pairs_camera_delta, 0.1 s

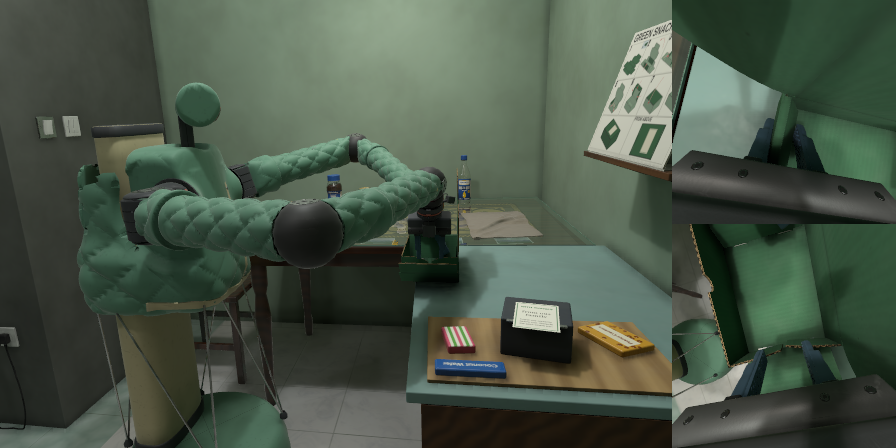R 258 81 1274, 11 88 47, 97 0 -24, 49. L 347 78 1477, 48 88 9, -23 22 -95, 29. Base. Camera 463, -6 -97 -23

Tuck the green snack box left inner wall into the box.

R: position x=+0 y=+8 z=+2 rotation rx=-0.2 ry=+0.0 rz=+0.3 grip=+1 | L: position x=+3 y=+2 z=+10 rotation rx=-0.3 ry=+0.8 rz=-3.5 grip=-11 | base forward=+0 left=+0 turn_left=+0.0
